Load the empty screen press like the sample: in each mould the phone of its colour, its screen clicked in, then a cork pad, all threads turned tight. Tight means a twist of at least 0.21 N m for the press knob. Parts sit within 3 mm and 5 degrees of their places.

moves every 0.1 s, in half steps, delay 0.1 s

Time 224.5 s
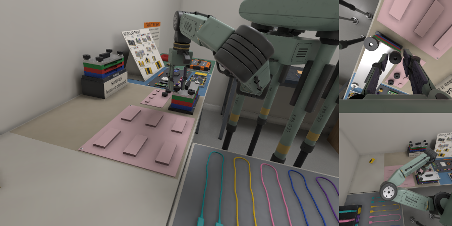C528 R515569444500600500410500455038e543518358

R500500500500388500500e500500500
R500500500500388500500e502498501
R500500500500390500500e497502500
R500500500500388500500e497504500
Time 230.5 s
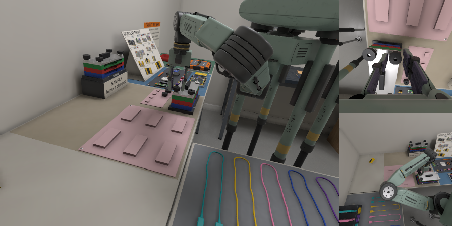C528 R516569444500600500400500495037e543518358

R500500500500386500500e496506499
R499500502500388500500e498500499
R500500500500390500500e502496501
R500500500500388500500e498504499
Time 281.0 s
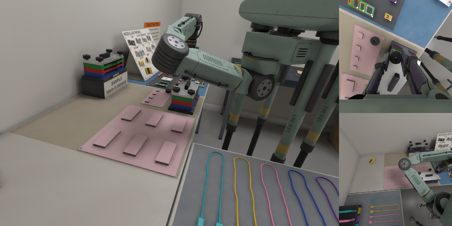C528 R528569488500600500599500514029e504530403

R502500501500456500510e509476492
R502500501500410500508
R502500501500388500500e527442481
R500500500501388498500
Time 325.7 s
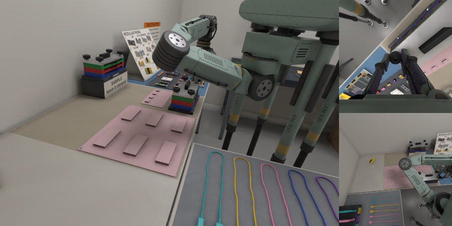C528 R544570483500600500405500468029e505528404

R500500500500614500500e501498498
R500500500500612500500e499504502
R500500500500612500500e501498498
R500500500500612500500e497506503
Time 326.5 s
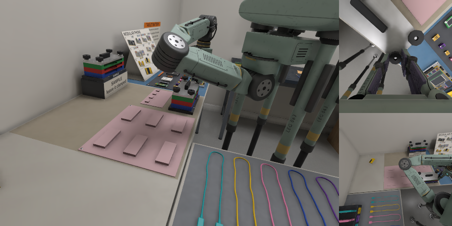C528 R544570483500600500475500597029e504528404

R500500500500614500500e500502503
R500500500500614500500e502498501
R500500500500612500500e503494497
R500500500500606500500e499504504
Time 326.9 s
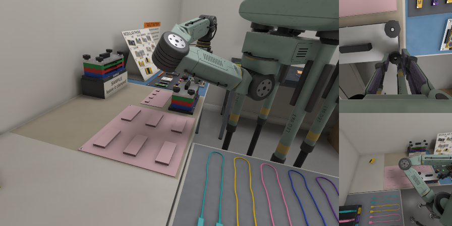C528 R544570484500600500554500584029e505528404

R500500500500576500500e495512506
R500500500500544500500e500500500
hold
R500500500500506500500
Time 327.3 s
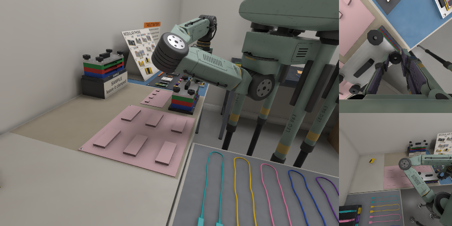C528 R544570484500600500586500551029e505528404

hold
hold
R500500500500502500511
hold
hold
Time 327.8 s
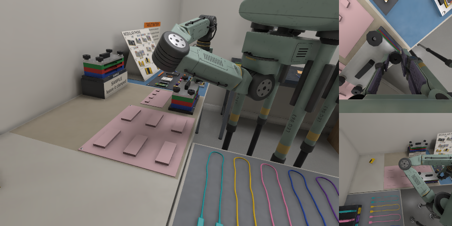C528 R544570484500600500587500550031e505529404

hold
hold
hold
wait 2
R500478500
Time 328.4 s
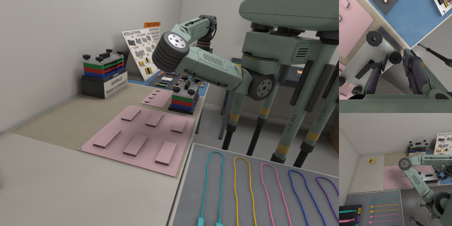C528 R544570484500600500587500549040e504529404

R500454500500500500540
R500424500e512460508
R500404500e516450509
R500400500e518450513
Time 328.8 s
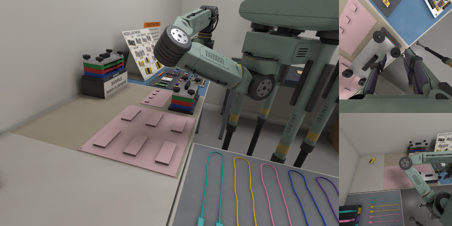C528 R544555483500600500587500549052e507522405

R500410500e517456514
R500432500e512466513
R500458500e508478509
R500482500
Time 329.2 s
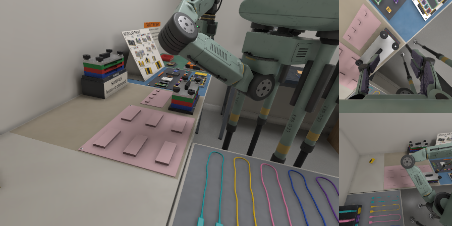C528 R544541483500600500587500549080e509515407

R499494502
hold
hold
hold
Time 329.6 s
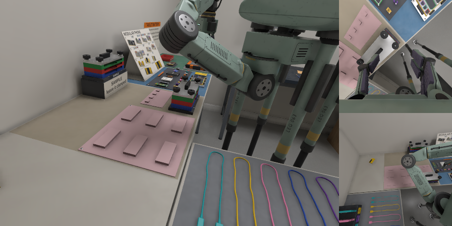C528 R544540484500600500587500549080e509514408

hold
hold
hold
hold
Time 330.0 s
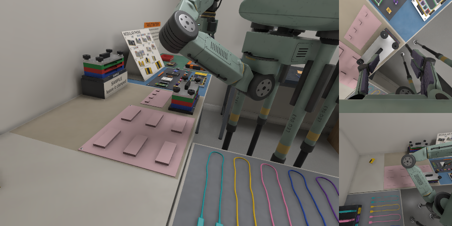C528 R544540484500600500587500549080e509514408

hold
hold
hold
hold
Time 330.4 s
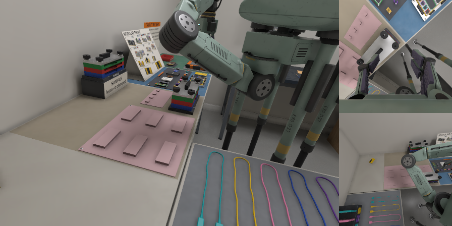C528 R544540484500600500587500549080e509514408

done
